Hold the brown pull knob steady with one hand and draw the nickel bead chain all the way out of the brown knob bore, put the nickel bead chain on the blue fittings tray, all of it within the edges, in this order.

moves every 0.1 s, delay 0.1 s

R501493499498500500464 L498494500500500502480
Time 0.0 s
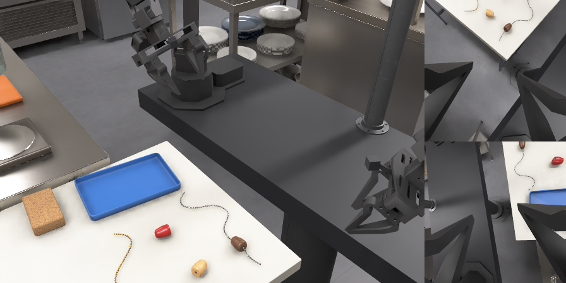C537 R489615451549581467425520437066 L555625365446584511537511592066

R502495495497501500500 L495495501500501503500
R504499489495502499500 L491497502501503504500
R509506478493505498500 L483502505503506507500
R515515467491508496500 L474507508505508509500
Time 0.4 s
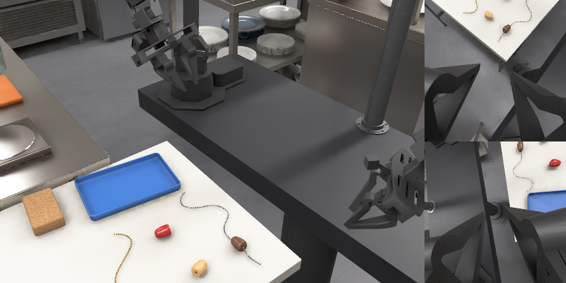C537 R489615448549579464424519438030 L553626366445582514540512591046

R520523456488510496500 L465513511508511511500
R524528449487512496500 L459517514510513511500
R525532444488514498500 L453520515512514509500
R526533443491515501500 L449522516512515506500
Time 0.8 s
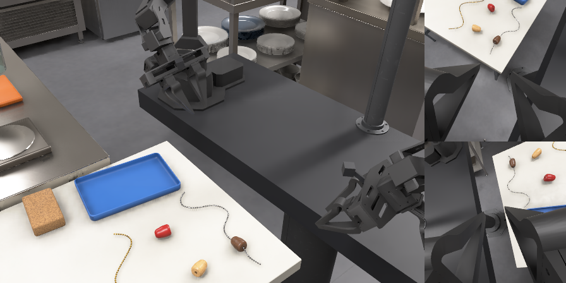C537 R495625433546573449417514446030 L542632371441575530553509584046

R525533444494515504500 L446521517512515504500
R524533446495514506500 L445522518511516502500
R521526450495512507500 L450522517509514500500
R518521456495510506500 L456520514507513500500
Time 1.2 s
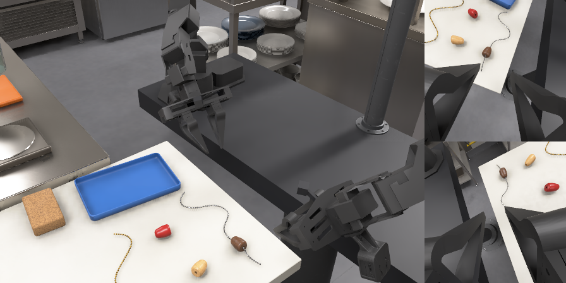C537 R503638418534573441409509460030 L527642376448570548567500574046

R514514465496507505500 L465515512505510500500
R510508473496505504500 L473509510504508501500
R507501480 L481503507
hold
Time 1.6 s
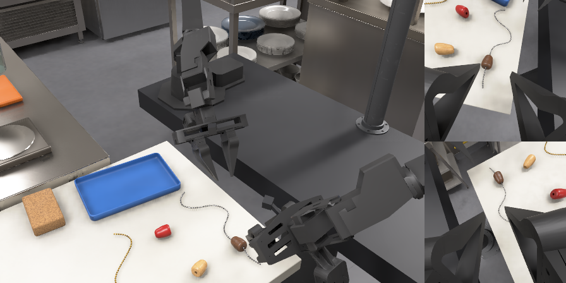C537 R506645410526574438406505466030 L519649379454569556573494568046

R503491491
hold
hold
R503492494 L492495504
R503496493 L488500506
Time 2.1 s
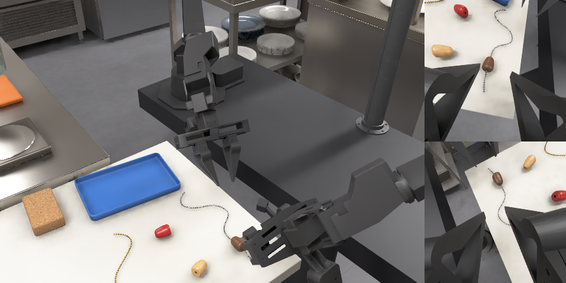C537 R506646409525574438406504467030 L518649379454569556574494567046

R504504493 L484507509500501504500
R505512493 L480512511499502504500
R506519493498499499500 L478514512
R506525495 L478513512500502504500
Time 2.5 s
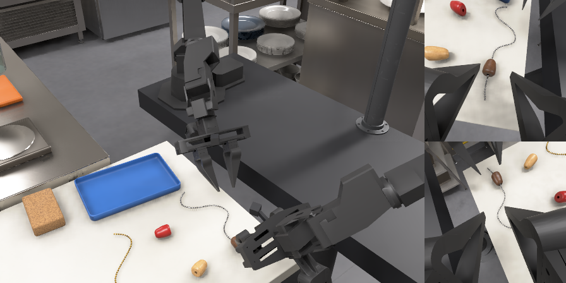C537 R506651407525573437406504466030 L514655381454569556574495567046

R506525495499500498500 L481509510
R505523495 L484504507500501504500
R505519496 L488499505
R505514496498500499500
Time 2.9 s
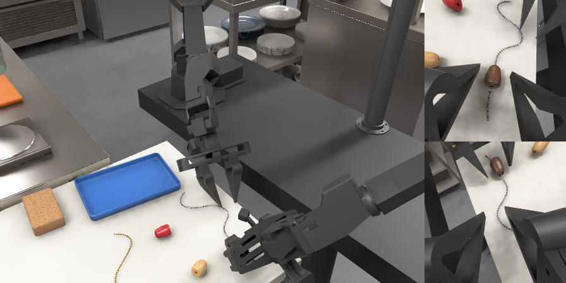C537 R507660406526573437406505466030 L510660383454568557575496566046

R505510497
R504506497
R504503498
hold
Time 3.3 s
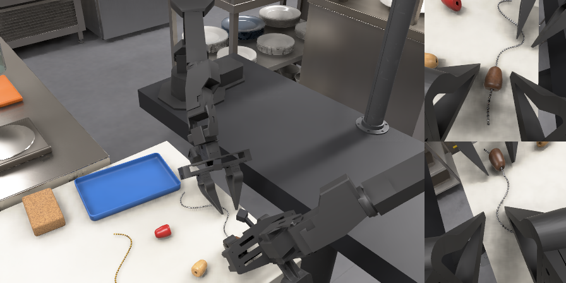C537 R508662405527572436406505466030 L510661384454568557575496566046

hold
R504503500500499500476 L494491502500500503460
L494491502500500503460
L494491502500500503460
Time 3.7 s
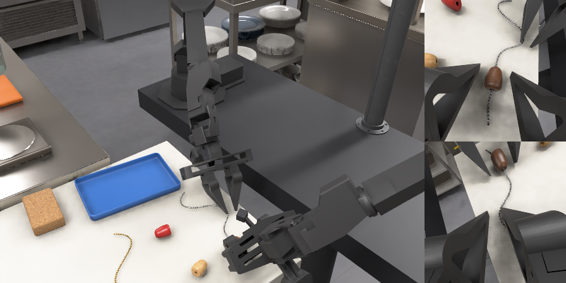C537 R509662405528572436406505465003 L510660384454568557575496566020

L494491502500501503480
R497503499500501500497
hold
R497503499500501500505
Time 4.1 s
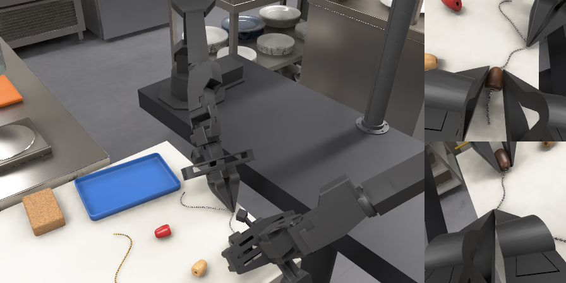C537 R509662405528572436406506465000 L510661384454568557575496566020

hold
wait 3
R495497499
R493489498500501501500
R488476497499502502500
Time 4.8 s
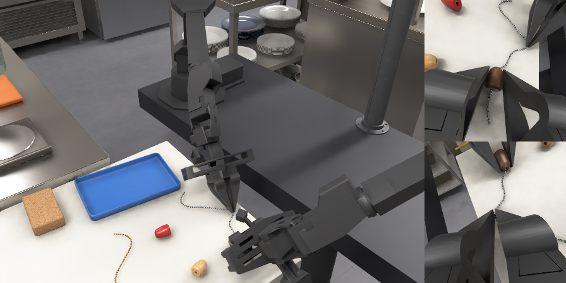C537 R509662405528572436406506466002 L510661384454568557575496566020

R481464496498503502500
R470456495497505502500
R461450493495507501500
R458453498494507501500
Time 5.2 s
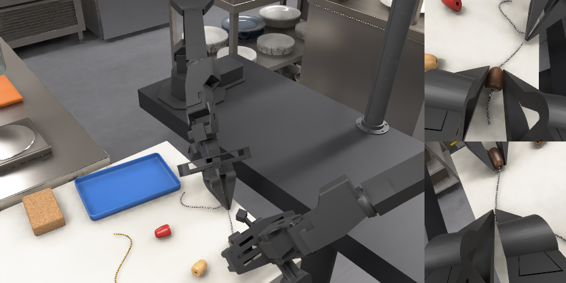C537 R505659406525575438405506469002 L510661384454568557575496566020

R458459505494507500500
R462464515494507500500
R467470524494507500500
R470471529494506500500
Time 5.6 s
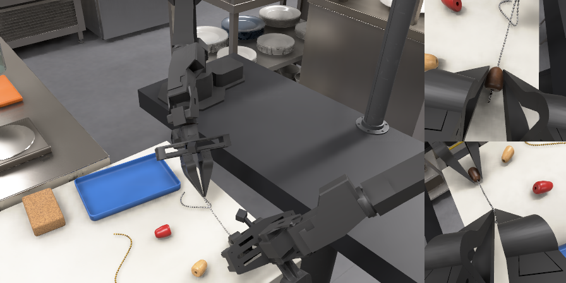C537 R492652409520573435403505476002 L510661384454568557575496566020

R472468530494506500500
R474458526494505499500
R477445521493505499500
R483431513492503499500
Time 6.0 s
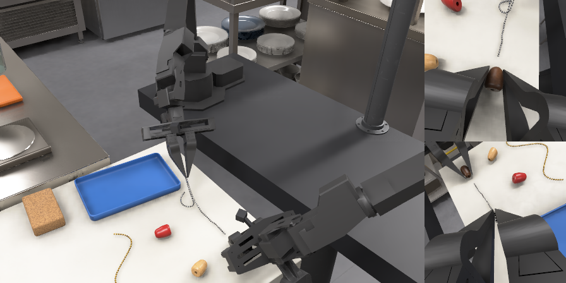C537 R484646418516571432402504481002 L510661384454568557575496566020

R488421508491502499500
R489415503491502500500
R485413501490503500500
R472427504492506501500
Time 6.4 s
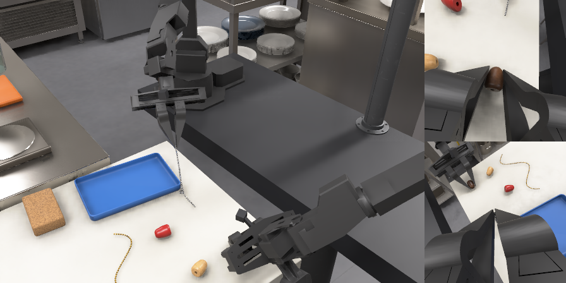C537 R481627421516568428402506483002 L510661384454568557575496566020

R458445509493509501500
R449463511495511501500
R449474511495511501500
R459478509496509501500
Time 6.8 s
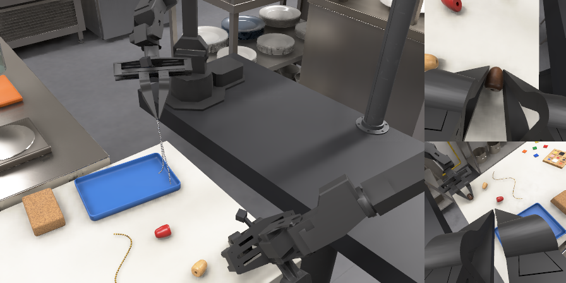C537 R470616423510566426401505491002 L510661384454568557575496566020

R472480507496506502500
R484481504
hold
R496481501
